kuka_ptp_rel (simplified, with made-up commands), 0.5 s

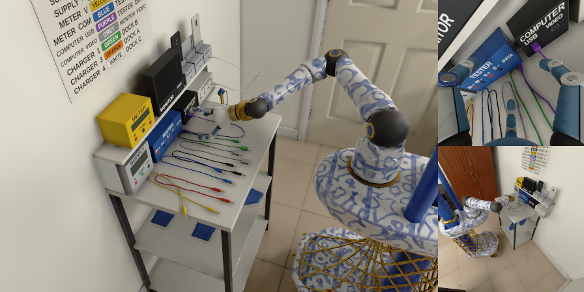R joints 61 83 74 114 20 -47 70, 698 -43 901, 90 3 -44, -40 -36 -84, 111, tips 0 -66 147, 54 31 147, -54 32 147. Torso joints 513. Base. Camera 180 912 1749, 31 -67 -67, -92 -38 -4

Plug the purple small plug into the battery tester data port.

PTP_REL {A1 -3.70, A2 -20.32, A3 -10.40, A4 2.23, A5 8.83, A6 10.05, A7 -23.67}
GRIP(73.8)
SET_thumb({thumb_x 0.0, thumb_y 13.5, thumb_z -0.4})
SET_index({index_x -15.2, index_y -9.0, index_z -5.0})
SET_middle({middle_x 15.1, middle_y -9.1, middle_z -4.0})
